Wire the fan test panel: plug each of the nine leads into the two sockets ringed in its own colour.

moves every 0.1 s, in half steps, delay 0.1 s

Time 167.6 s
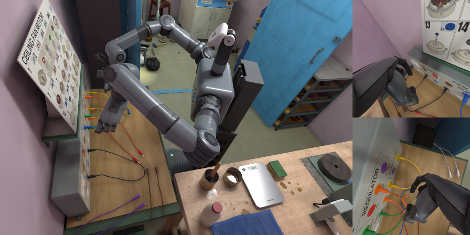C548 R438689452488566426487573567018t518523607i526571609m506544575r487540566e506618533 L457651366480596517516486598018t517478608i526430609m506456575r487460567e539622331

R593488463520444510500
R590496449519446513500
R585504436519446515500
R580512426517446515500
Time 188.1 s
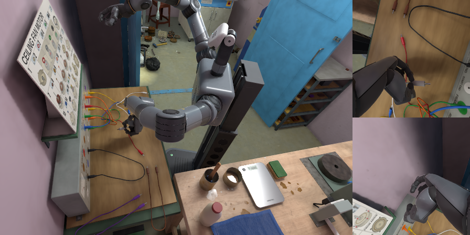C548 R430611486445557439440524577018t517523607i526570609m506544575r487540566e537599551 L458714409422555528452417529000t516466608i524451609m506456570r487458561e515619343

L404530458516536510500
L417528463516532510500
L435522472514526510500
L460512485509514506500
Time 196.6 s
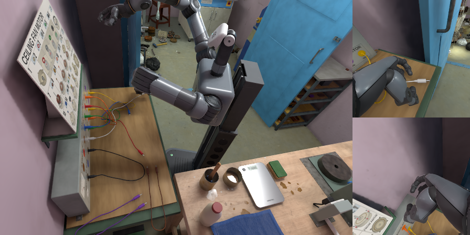C548 R430611486445557439440524577018t517523607i526570609m506544575r487540566e537599551 L479723501517593532592496462018t517477608i526430609m506456575r487460567e488624407

L488520515502502501500t500495500i500505500
L481538524502506501500e497528528
L482540520500506500500i500505500
L491532510i500505500
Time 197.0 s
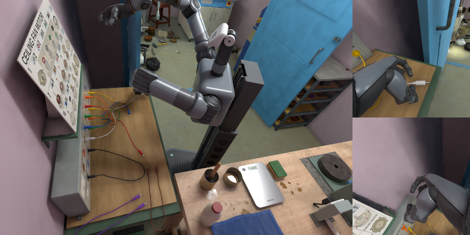C548 R429611486445557439440524577018t517523607i526570609m506544575r487540566e537599551 L476730505518593531591496459011t517473608i526435609m506456575r487460567e487628411

L497524503t500499500i500505500
L500516500500500500500t500498500i500505500
L501508498t500497500i500505500
L501504498t500496500i500506500
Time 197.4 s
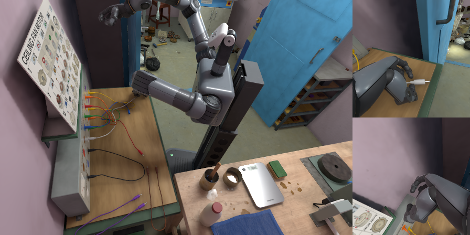C548 R430611486445557439440524577018t517523607i526570609m506544575r487540566e537599551 L476733505518593531591496458006t518471608i525441609m506456575r487460567e487631412

L498504499i500506500
Lt499497500i499506500
Lt499496500i499505500
Lt500495500
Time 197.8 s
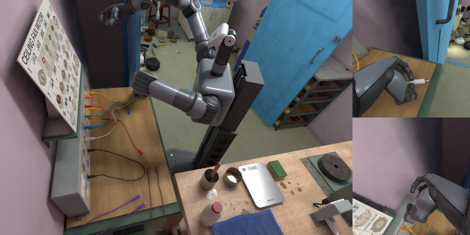C548 R430611486445557439440524577018t517523607i526570609m506544575r487540566e537599551 L476733505518593531591496458000t518469608i524448610m506456575r487460567e487631412

Li500501499
Lt500496498i500504497m500500499r500500499
L498502501t500493497i499507495m500500497r500500497
L498500501t501490495i499510493
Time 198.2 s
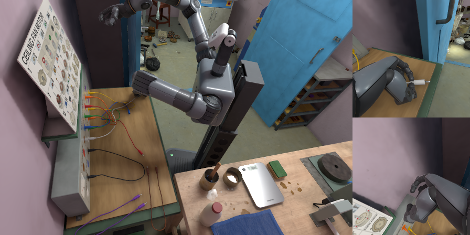C548 R430611486445557439440524577018t517523607i526570609m506544575r487540566e537599551 L476733505518593531591496459000t517467607i524450609m506456574r487460566e487631412

L498490499t501490496i499510494m500500497r500500497
L501480498t501493498i499507496m500500497r500500497
L502470501t502496499i500505498m500500497r500500497
L500468500t502495499i500505497m500500497r500500497
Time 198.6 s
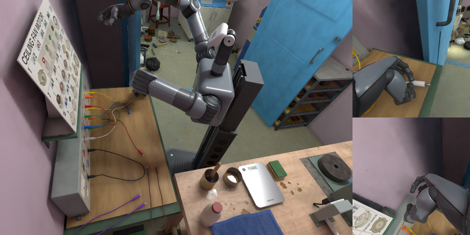C548 R430611486445557439440524577018t517523607i526570609m506544575r487540566e537599551 L476730505518593531591496459000t516467607i524451609m506456570r487460562e487628412

L500480500m500500497r500500497
L500492500m500500497
Lm500500497r500499498
hold
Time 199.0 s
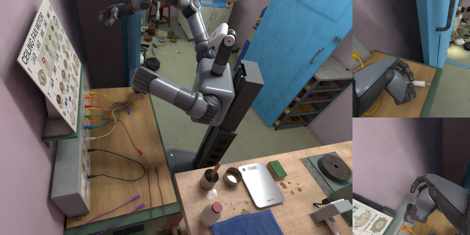C548 R430611486445557439440524577018t517523607i526570609m506544575r487540566e537599551 L475727505518593531591496459000t516467608i524451609m506456566r487460559e488626411

L502500499500498500500m500499498r500499499
L502496499502486501500
L501488496505472503500r500499499
L501480490506460508500
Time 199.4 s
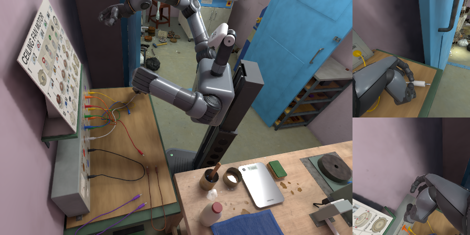C548 R430611486445557439440524577018t517523607i526570609m506544575r487540566e537599551 L475726505514593535595498468000t516467608i524451609m506455564r487458558e487627411

L504476486507450512500t502494498i500506496r500499499
L505474481507444512500t502493497i500507495
L503472474505444512500t502492497i499508495m500500499
L503472466503444513500t502491496i499509494
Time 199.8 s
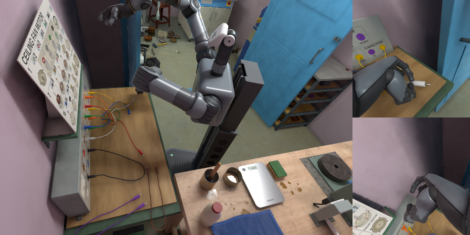C548 R430611486445557439440524577018t517523607i526570609m506544575r487540566e537599551 L475720501491591540600507507000t516466608i524451609m506455564r486458557e488627414

L505472458503444513500t502490496
L504472447501442511500t502489495i499510493
L503472441499442510500t503489495
L503472433499444510500t503489495
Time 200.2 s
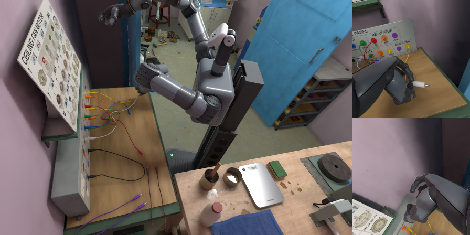C548 R430611486445557439440524577018t517523607i526570609m506544575r487540566e537599551 L475714490468589533587514548000t515466607i524451609m506455563r486458557e490626418

L504472424497444510500
L502472416498442508500e502490499
L502474407496442507500e510470501
L502478401497446505500e518450501
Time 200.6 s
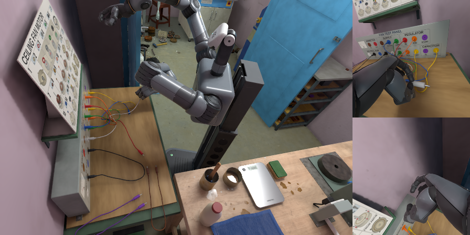C548 R430611486445557439440524577018t517523607i526570609m506544575r487540566e537599551 L475708471452586516559519578000t515466607i524451609m506455563r486458557e491622418

L500480399497450505500e524440496
L501480397497452503500e524440488
L499484394499454502500e512458470
L499486394499456502500
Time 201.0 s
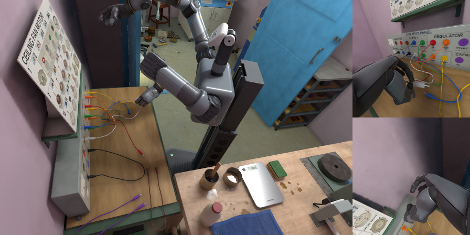C548 R430611486445557439440524577018t517523607i526570609m506544575r487540566e537599551 L476703449446584497528521594000t515465607i524451609m506455563r486458557e495611414

L499490394500460500500
L498494392500462500500
L498496392502464501500
L499496394504466501500
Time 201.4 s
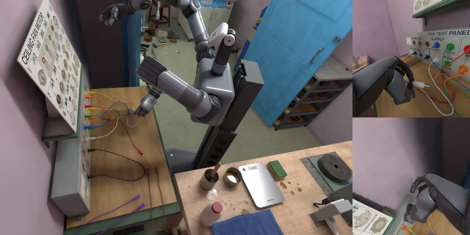C548 R429611486445557439440524577018t517523607i526570609m506544575r487540566e537599551 L475702426448584484501520598000t515465607i524451609m506455563r486458557e494609399

L499498394504470501500
L497502396504472501500
L495504395506472502500
L495506395506474502500
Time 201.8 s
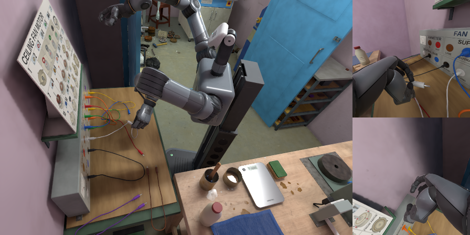C548 R430611486445557439440524577018t517523607i526570609m506544575r487540566e537599551 L475702402452584476480515597000t515465607i524451609m506455563r486458557e497607379

L495508395508476502500t503492497i499508495
L493510395508478502500t503493497i499507495
L492512397510480503500t503494498i500506496e557520395
L490514396511480505500t503493497i499507495e569546382
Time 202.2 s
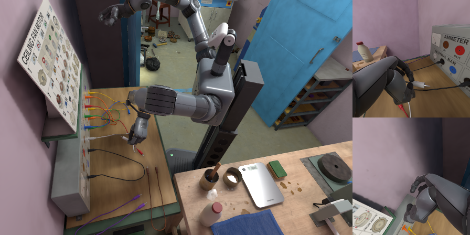C548 R430611486445557439440524577018t517523607i526570609m506544575r487540566e537599551 L473704379454585475464508593000t515466607i524451609m506455563r486458557e507609357

L489518396513482506500t503494498i500506496m500500501e581560383
L486522397515484506500m500500502r500500501e589562398
L484524396516486509500t503493497i499507495e594556419
L482528398518488509500t503492497r500500502e593542440
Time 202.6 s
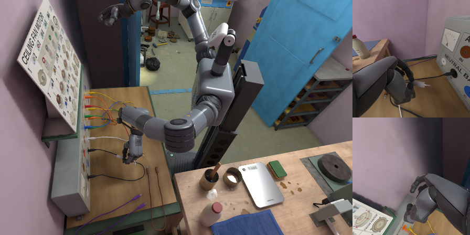C548 R430611485445557439440524577018t517523607i526570609m506544575r487540566e537599551 L470709357454586479452496588000t515466608i524451609m506455565r486458557e527622335

L476532403522490510500t503491496i499508494m500500501e587534455
L467538406529492514500i499509494
L461544415535496516500t503490496i499509493
L460538440533502515500
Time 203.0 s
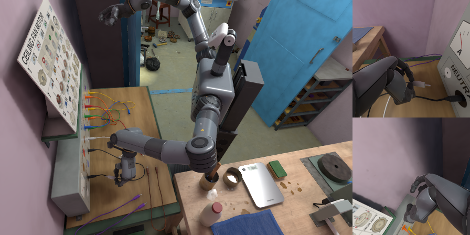C548 R430611486445557439440524577018t517523607i526570609m506544575r487540566e537599551 L464718337447585494448474582000t515466608i524451609m506455566r487458559e542628328

L466528464527506514500t503489495i499510492m500500499r500500499
L479514486516504509500
L492504500
Lt503491496i499509493m500500498r500500498
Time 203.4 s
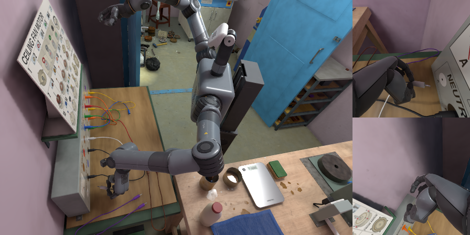C548 R430611486445557439440524577018t517523607i526570609m506544575r487540566e537599551 L459722332442581506452460579000t515465607i524451609m506455565r487458558e545628327

Lt503494498i499507496
Lt503495498i500506496
hold
L489508493502496501500
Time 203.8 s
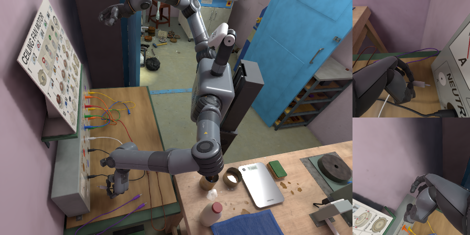C548 R430611486445557439440524577018t517523607i526570609m506544575r487540566e537599551 L459722332442581506452460579000t515466608i524451609m506455563r486458556e545628327

L473522478501486498500
L464524474501480496500
L465514482501480496500t503493497
L475502493501486496500t503492497i500507495
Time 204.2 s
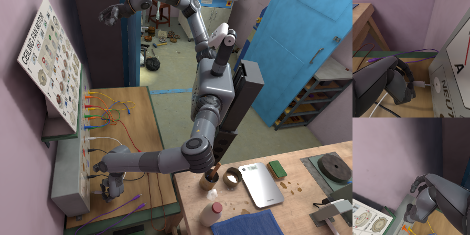C548 R429611486445557439440524577018t517523607i526570609m506544575r487540566e537599551 L452726328443582500442461572000t515466608i524451609m506455563r486458556e535628329

L484498498t503493497
L492498498500498500500t502494498i499506496
L496496499i500505496m500500501r500500501
L498494501t503495498m500500502r500500502
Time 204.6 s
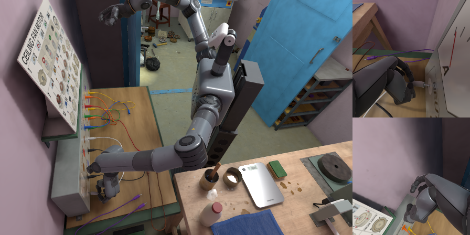C548 R430611486445557439440524577018t517523607i526570609m506544575r487540566e537599551 L450725327444583498440461570000t515466608i524451609m506455563r486458556e532629330

L499484504
L500476508m500500502
L497472510
L494476507t502494498i499507496r500501501
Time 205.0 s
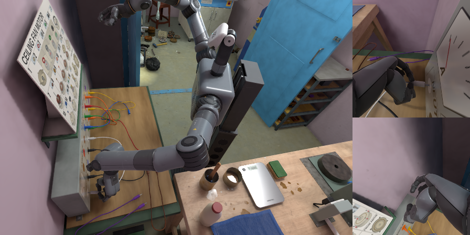C548 R430611486445557439440524577018t517523607i526570609m506544575r487540566e537599551 L451721329444583498440461570000t516466608i524450609m506455566r487458558e534628330

Lt502493497
Li499508495
Lt502495497i499506496m500500501
Lm500501502r500500502
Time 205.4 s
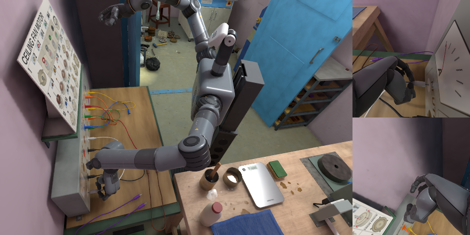C548 R430611485445557439440524577018t517523607i526570609m506544575r487540566e537599551 L451720329444583498439461569000t515466608i524450609m506455566r487458559e534628330

R499500502 L493498504t502495498m500501503
L489498503
L482498499
L474498497
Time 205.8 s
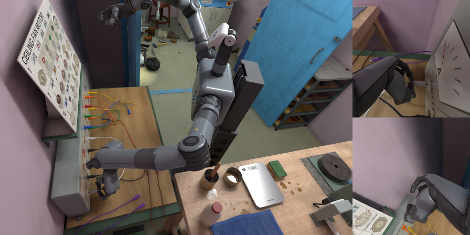C548 R430610486445557439440524577018t517523607i526570609m506544575r487540566e537599551 L449719329444583498439461569000t515466608i524450609m506456569r487458561e533628330

R496502499 L470498496
L468496496
L470498496
R492504500 L473500499t505494498i499509495
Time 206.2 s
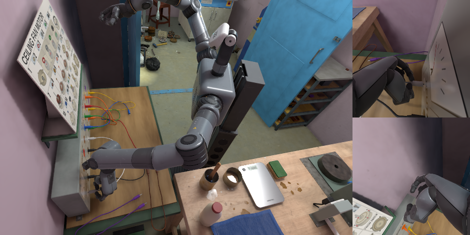C548 R431610486445557439440524577018t517523607i526570609m506544575r487540566e537599551 L447719328445583498439461569000t512465607i524448610m506456569r487458561e531628331

hold
L489498501t506494498i499511493m500500499r500500499
L501498504
L504500507t506493497i499512492m500499498
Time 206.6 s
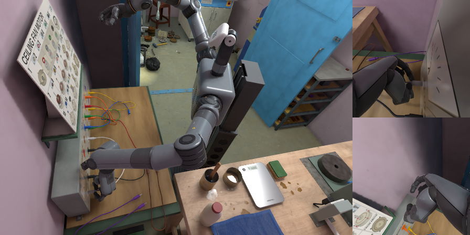C548 R430611486445557439440524577018t517523607i526570609m506544575r487540566e537599551 L447720328444583498440461570000t513465607i524448610m506456568r487458560e531628331

L502500507
Lt505491496i499513491m500499498r500499498
hold
L499496504t504490496i499514491m500500498r500499498
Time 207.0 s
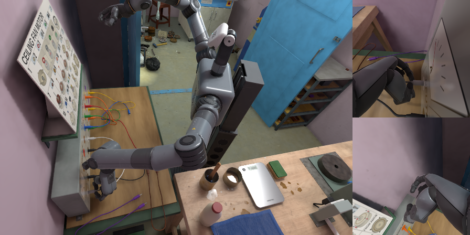C548 R430611486445557439440524577018t517523607i526570609m506544575r487540566e537599551 L447720328444583498440461570000t515465607i524448610m506455566r487458558e532628331

hold
Lt504491496i499511492
L499498504t503499499i500499496m500501504r500502503
L503500503t503509500i502486499m500502508r500501505
L506498502t502512501i502482499m500500509r500502507
L514494502t501513502i502484500r500501506
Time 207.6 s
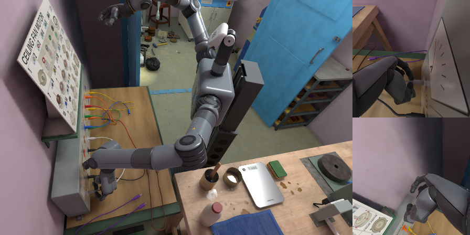C548 R430611486445557439440524577018t517523607i526570609m506544575r487540566e537599551 L448720329444583498440461570004t517469607i525441609m506457571r487459561e532628330

L524486504t500507500i501493499m500499503r500501504
L535476507500496500500t500502500i500498500m500500501
L543468516499486498500t500500499
L547464540499476496500
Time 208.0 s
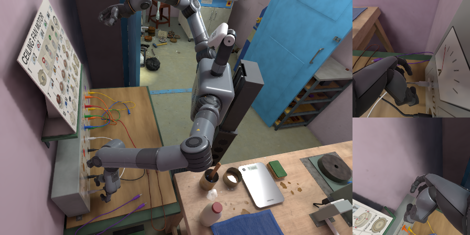C548 R430611486445557439440524577018t517523607i526570609m506544575r487540566e537599551 L454716330444583497438461568019t517478608i526430609m506456575r487460566e539627328

L547462571500470494500
L541468594498468493500e470484513
L527476609500470494500e442480524
L516484612500472494500e425480534
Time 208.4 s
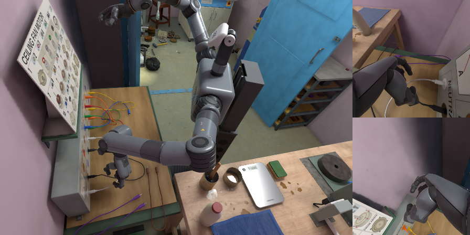C548 R430611486445557439440524577018t517523607i526570609m506544575r487540566e537599551 L463709345449585484424464554018t517478607i526430609m506456575r487460566e534625331

L509492614500474492500
L503496615502476494500
L500498616502478494500
L498500615501480496500e416494567
